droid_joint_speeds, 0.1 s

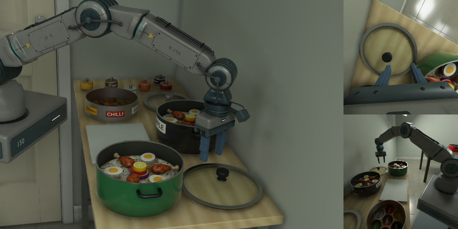R joints 2 56 1 57 -1 68 27, 730 -21 120, -1 0 -100, -48 -88 0, 51. Torso joints 510. Base. Camera 885 -1059 668, -23 89 -39, 96 28 7

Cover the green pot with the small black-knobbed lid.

[-0.15, 0.51, 0.00, -0.70, 0.00, 0.19, 0.14, 0.54, 0.001, 0.000, 0.000, 0.00]
